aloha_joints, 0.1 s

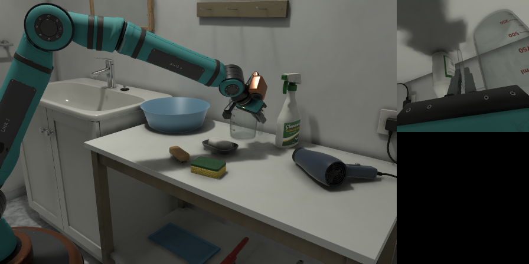R joints 80 23 90 33 29 -43, 289 -922 837, 38 -60 -71, 86 51 3, 9. Camera -881 -578 1199, 94 -9 -33, -9 -100 0
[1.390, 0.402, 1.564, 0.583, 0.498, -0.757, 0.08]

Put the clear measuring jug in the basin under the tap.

[1.393, 0.374, 1.549, 0.558, 0.535, -0.722, 0.00]
